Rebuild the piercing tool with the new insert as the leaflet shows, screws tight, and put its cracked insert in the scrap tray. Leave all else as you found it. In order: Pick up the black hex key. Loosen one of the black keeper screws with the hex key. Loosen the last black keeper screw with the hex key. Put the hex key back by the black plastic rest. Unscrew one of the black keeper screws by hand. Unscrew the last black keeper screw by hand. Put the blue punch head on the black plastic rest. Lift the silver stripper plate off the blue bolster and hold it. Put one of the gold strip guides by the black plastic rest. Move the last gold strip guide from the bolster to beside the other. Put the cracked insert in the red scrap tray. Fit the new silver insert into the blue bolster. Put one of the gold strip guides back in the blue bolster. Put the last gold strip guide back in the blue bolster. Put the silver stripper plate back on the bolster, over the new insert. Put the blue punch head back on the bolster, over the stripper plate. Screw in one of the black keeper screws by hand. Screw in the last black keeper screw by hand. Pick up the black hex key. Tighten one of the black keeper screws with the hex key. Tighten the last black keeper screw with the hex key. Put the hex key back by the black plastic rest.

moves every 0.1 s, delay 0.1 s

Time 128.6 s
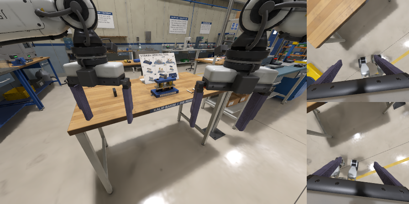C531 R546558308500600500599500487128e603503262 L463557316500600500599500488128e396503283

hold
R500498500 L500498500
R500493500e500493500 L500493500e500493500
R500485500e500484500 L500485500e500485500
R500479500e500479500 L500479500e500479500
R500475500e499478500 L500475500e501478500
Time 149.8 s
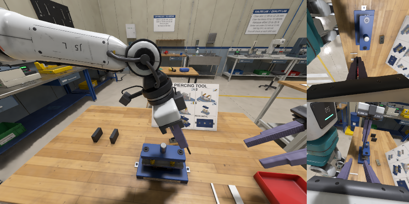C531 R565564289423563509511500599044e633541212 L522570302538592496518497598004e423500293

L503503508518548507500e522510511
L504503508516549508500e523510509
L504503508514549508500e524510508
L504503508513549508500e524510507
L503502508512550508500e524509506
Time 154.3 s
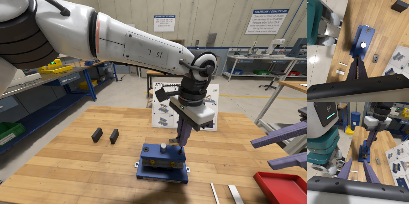C531 R567564289423564508511500599044e634541212 L524581310501600500445501583004e454495289

L503501498500445500500
L503501498500445500500
L503501499500446500500
L503501500500446500500e507498495
L503501500499446501500e504502501
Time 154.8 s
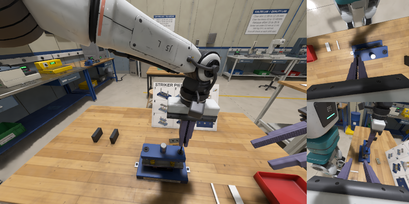C531 R567564289423564508511500599044e633541213 L525581310501600500400501495004e459490282

L503501501499446500500e502503503
L503501501500446500500e502503502
L502501502500446500500e501504503
L502501502499447500500e500504505
L501501502499451500500
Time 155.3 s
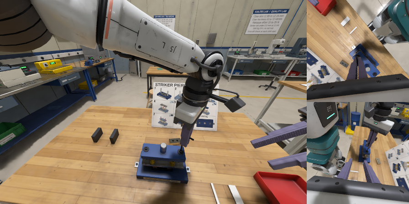C531 R567564289423564509511500599044e633541212 L526581311500600500451500413004e460491283

L501501502500459500500
L501501501500476500500
hold
hold
L500498499500507500500
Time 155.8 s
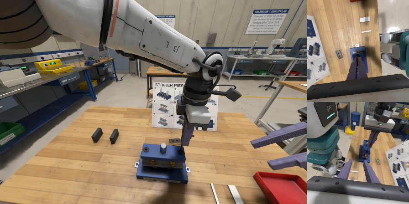C531 R567564289423564508511500599044e634541212 L527581311500600500489500401004e462490281

L500494499500513500500
L499484499500513500500
L498478500500513500500
L494482501500527500500
L490489502500542500500
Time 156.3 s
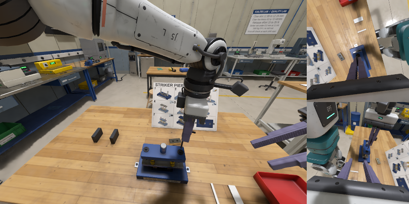C531 R567564289423564509511500599044e633541212 L525573311500600500458500409004e458490282

L488494502499550500500
L488495502500552500500
L489495502500552500500
L489495501500552500500
L488496501500552500500
